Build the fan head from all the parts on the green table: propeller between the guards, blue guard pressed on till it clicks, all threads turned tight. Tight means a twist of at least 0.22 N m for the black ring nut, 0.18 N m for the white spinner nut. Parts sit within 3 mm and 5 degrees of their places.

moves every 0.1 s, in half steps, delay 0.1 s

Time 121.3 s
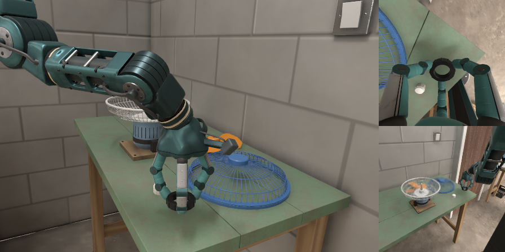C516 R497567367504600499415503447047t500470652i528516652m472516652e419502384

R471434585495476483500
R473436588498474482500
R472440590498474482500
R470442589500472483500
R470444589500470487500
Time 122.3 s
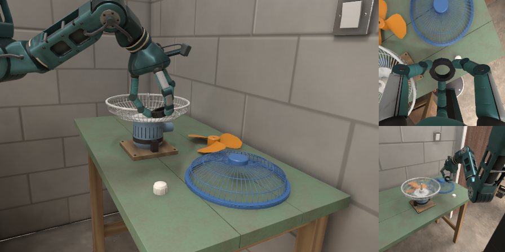C516 R482535414529596503454517413047t500470652i528516652m472516652e397511399

R472456596499466510500
R472460596497466514500
R471466598495466515500
R472474601494466517500
R474490597492468516500
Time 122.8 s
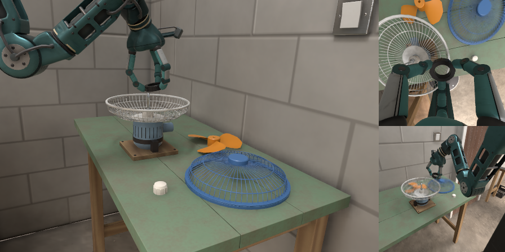C516 R474524439519598507481511402047t500470652i528516652m472516652e408508405

R473512592492472516500
R477540575493478514500
R486566552493484513500
R492576529494488511500
R496574511497490508500
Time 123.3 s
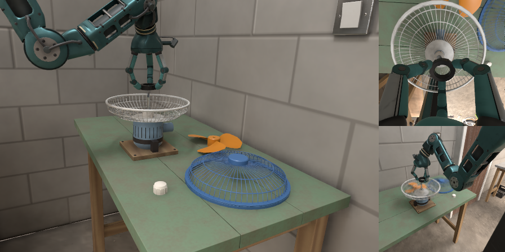C516 R467533461503600502504501400047t500470652i528516652m472516652e414504416

R499558502499492504500
R501536498
R501518498
R500506500500500500500
hold
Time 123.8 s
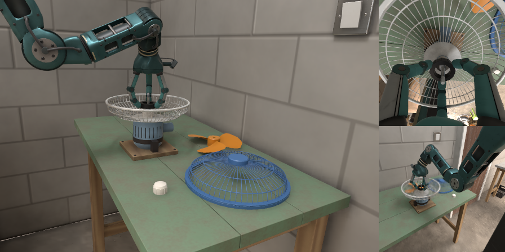C516 R467543462500600500509500400047t500470652i528516652m472516652e413505415

hold
hold
R501502498
R500504500
R500508500
R502510501
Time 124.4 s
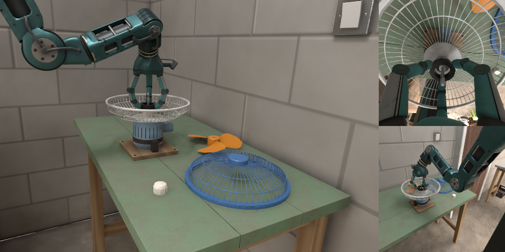C516 R467544462500600500509500400047t500470652i528516652m472516652e413505415

R501512498
R500514500
R500516500
R500516500i473486487m527486487
R500514500i473486487m527486487
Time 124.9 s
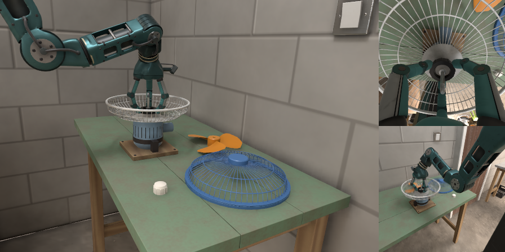C516 R467548462500600500509500400047t500470652i528516652m472516652e412505415

R500510500i473486487m527486487
Ri473486487m527486487
Ri473486487m527486487
R500504500500500500500i473486487m527486487
Ri473486487m527486487
R500504500500506500500i473486487m527486487
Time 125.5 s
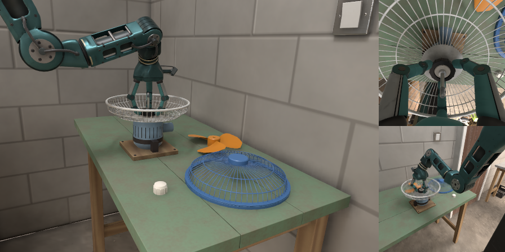C516 R467549462500600500509500400047t500470652i528516652m472516652e412506415

R500504500500544500500i473486487m527486487
R500504500500584500500i473486487m527486487
R500504500500604500500i473486487m527486487
R500504500500600500500i473486487m527486487
R502504501500566500500i473486487m527486487
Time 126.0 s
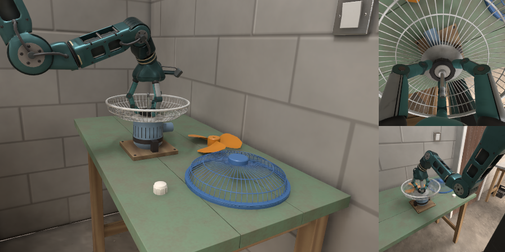C516 R468549462500600500445500416047t500470652i528516652m472516652e404508413

Ri473486487m527486487
R500504500500506500500i473486487m527486487
Ri472486487m527486487
Ri473486487m527486487
Rt500515494i479489491m521489491
R500502500t500505498i492496498m508496498
R500500500t500499500i501500500m499500500
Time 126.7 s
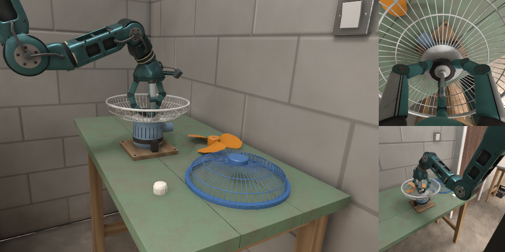C516 R468549462500600500436500423048t500469652i528516652m471516652e403508413

R500494500t500499500
R500488500t500499500i501501500m499501500
R499480497t500498500i501501500m499501500
R499478497t500496500i503502500m497502500
R499484497i502501500m498501500
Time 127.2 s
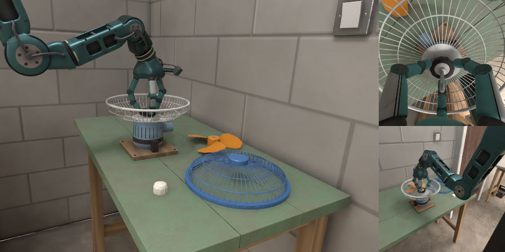C516 R468546462500600500436500423054t500466652i531518652m469518652e404508413

Rt500497500i502501500
Rt500498500
Rm499500500
R500500500500492500500t500502500i498499500m502499500
R500500500500452500500t500504500i496498500m504498500
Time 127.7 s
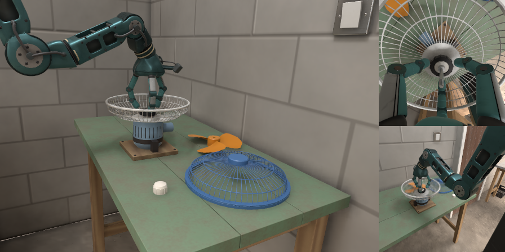C516 R467545461500600500437500422059t500463652i533519652m468519652e404508413

R500500500499408502500
R502500501500384500500t500504500i496498500m504498500
R504500501500378500500t500504500i496498500m504498500
R504500501500378500500t500504500i496498500
R501500503502386501500t500510497i486492495m513492495
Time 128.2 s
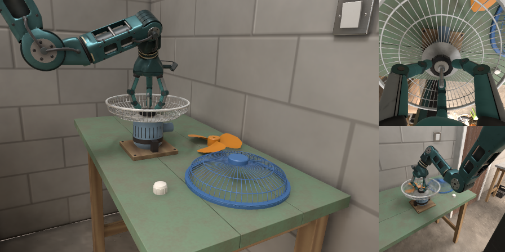C516 R468545461500600499530499405045t500469652i527515652m473515652e416504416

R499506502502426501500t500501500i499499500m501499500
R500512500499478502500t500508498i489494496m511494496
R501510498499544502500t500496502i505503503m495503503
R499508497500594500500i505503502
R497506497498620499500i509505504m492505503
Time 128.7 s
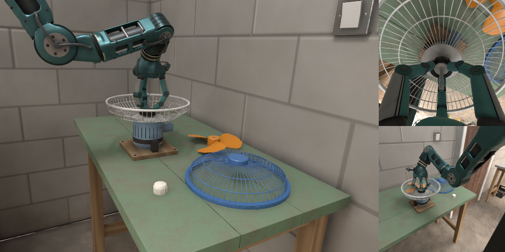C516 R468546462500600500530500405031t500473652i519511650m481511650e416504416

R496508499498626499500t500496501i509505503m491505503
R498510499500626500500t500499500i509505503m491505503
R498508499502618501500i509505503
R498502499503576499500t500501500i509505503m492505503
R500496500501522498500
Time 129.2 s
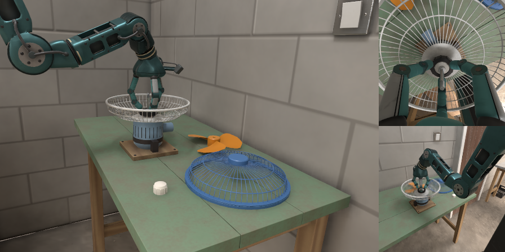C516 R467546462499600500438499421046t500470652i528516653m473516653e404508414

R502492501501458498500i501500500m499500500
R503496499500408500500i496498499m503498499
R501500498500384500500i495497499m504498499
R502498501502380501500m503498499
R502498501502380501500
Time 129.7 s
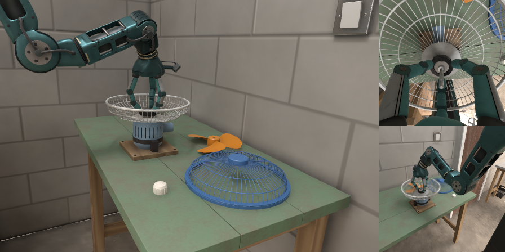C516 R467545461500600499508499400044t500471653i526515653m473515653e412505415

R504500501502386501500
R501506503502426501500
R499512502500478500500
R498510499498542499500
R499508497498594499500
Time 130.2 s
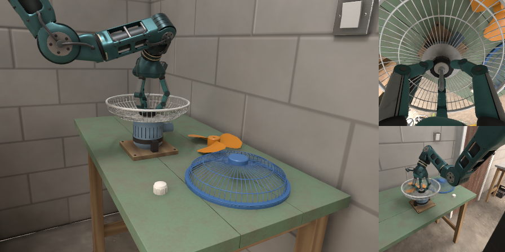C516 R468546462500600500549500413043t500471653i526515653m474515652e418502418

R498506499500620500500
R498506499500626500500m500500501
R500506500500626500500i499500499
R500506500501618498500
R499498502501576496500
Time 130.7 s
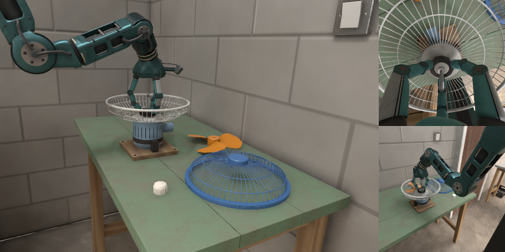C516 R468546461499600500447499415043t500471652i526515652m474515652e405508414

R499492502501522498500
R502494501500458500500
R503496499500408500500
R503498499501384498500
R502498501503380499500
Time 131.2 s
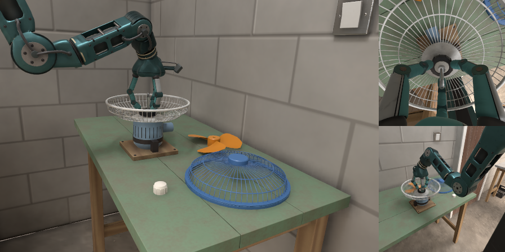C516 R467545461499600499476499403042t500471653i525515652m474515653e407507414

R502500501502380501500
R502500501500388500500
R501506503500426500500
R499512502500476500500
R500510500500542500500
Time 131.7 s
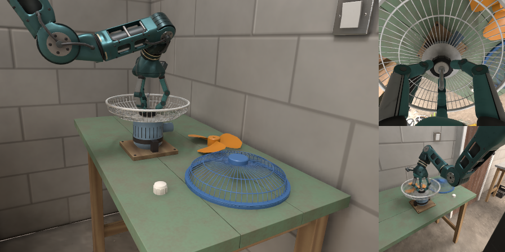C516 R468546462500600500559500419042t500471653i525515652m474515653e420501418

R499508497500594500500
R498508499500620500500
R500506500500626500500
R500506500500626500500
R500504500501618498500i500500501m501500500
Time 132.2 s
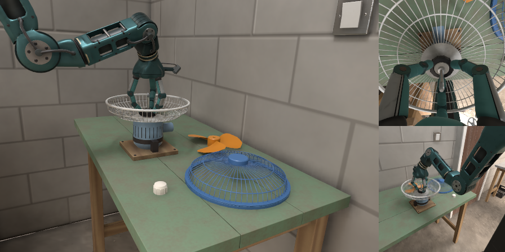C516 R467547462499600499465499406043t500470652i525515652m474515653e407507414

R500498500501576496500
R502492501501532498500
R502492501m501500499
hold
hold
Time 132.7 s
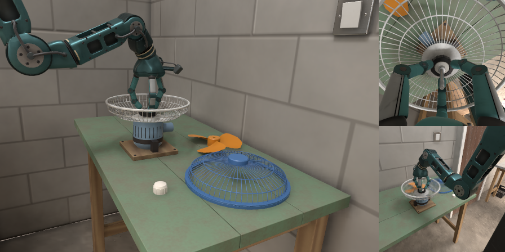C516 R468546462499600500436499423042t500471653i526515653m475514652e404508414

R500498500501452498500i500500499m499500500
R500498500501402498500
R502498501500380500500
R503500499500380500500
R503500499500380500500
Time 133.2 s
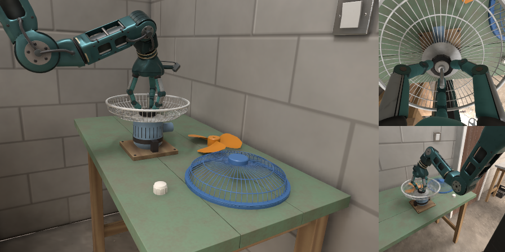C516 R467545462500600499497499400042t500471653i525515652m475515652e409506414

R502500501500386500500
R501504503502426501500
R499512502501476503500
R499510497499542502500
R501506498498594499500m500500501
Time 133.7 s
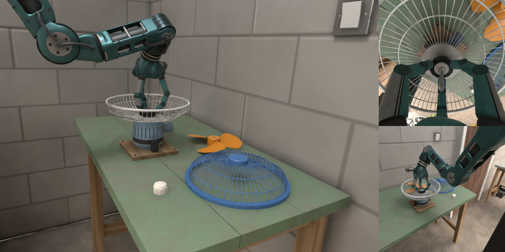C516 R468546462500600500556500417042t500471653i526515652m474515652e420501418

R498506499500620500500
R500504500501626498500
R500504500501626498500
R502502501501616498500
R502496501501576498500i499500501
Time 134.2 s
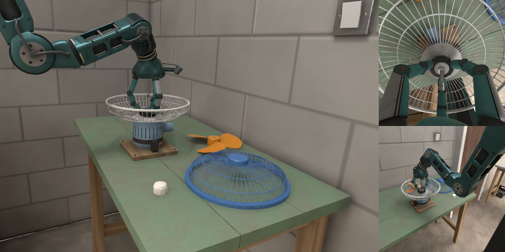C516 R467547462499600500455500411043t500471652i526515652m474515653e407507414

R502490501501522498500
R500492500501458498500
R501496498500408500500
R502498501500386500500
R502498501500380500500
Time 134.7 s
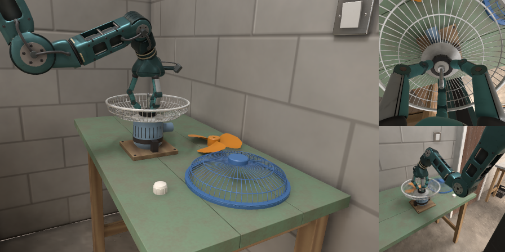C516 R467545461500600500486500401042t500471653i525515653m474515653e409506414

R502500501500380500500
R502500501500386500500
R501506503502426501500
R500512500502476501500
R501510498500542500500
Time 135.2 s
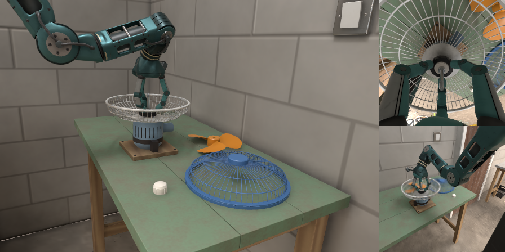C516 R468546462500600500558500419042t500471653i525515653m475515652e420501418

R501508498498594499500i500500499
R498506499500620500500
R498506499500626500500
R499506502501626498500
R502504501501618498500
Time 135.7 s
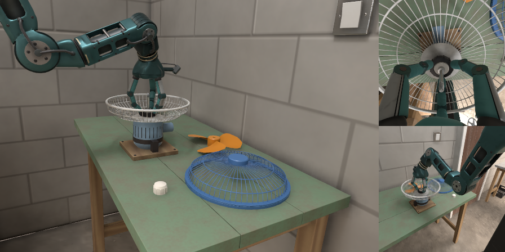C516 R467547462499600499465499406042t500471652i526515652m474515653e407507414

R502496501501576498500
R502490501501522498500
R502492501501458498500
R501496498500410500500
R500498500500386500500
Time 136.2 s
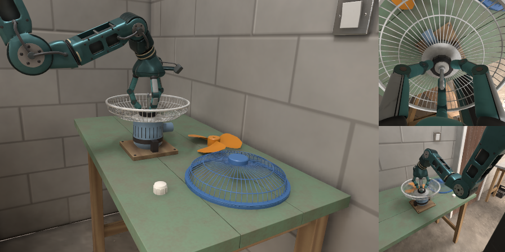C516 R467546462500600499456499410042t500471653i526515652m474515653e405508414

R502498501500380500500
R502500501500378500500
R502502501502386501500
R501506503502426501500
R502512501502478501500
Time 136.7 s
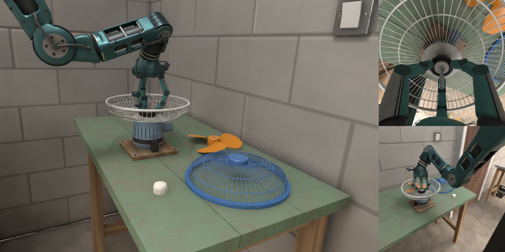C516 R467546462500600500555500416042t500471653i526515652m474515653e418502417

R501510498500542500500
R499508497498594499500
R498506499500620500500
R500504500500626500500
R500504500501626498500
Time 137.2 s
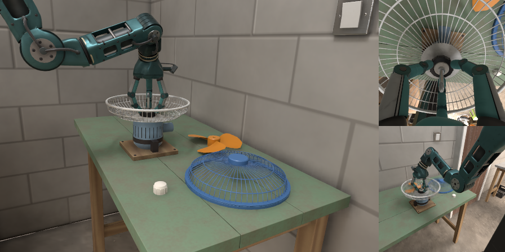C516 R467547461499600499486499401043t500471652i526515652m474515653e409506414

R502504501501616498500
R502496501501576498500
R502490501
R502492501
R502496501501502498500
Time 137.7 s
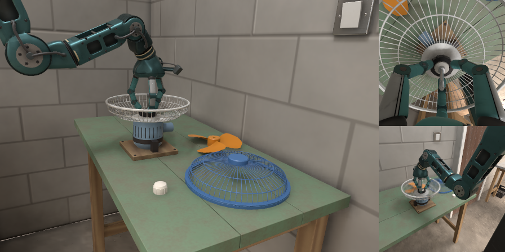C516 R468546462500600500436500423043t500471653i526515652m474515653e404508414

hold
hold
R498500499500452500500
R498500499499402502500
R502500501500380500500
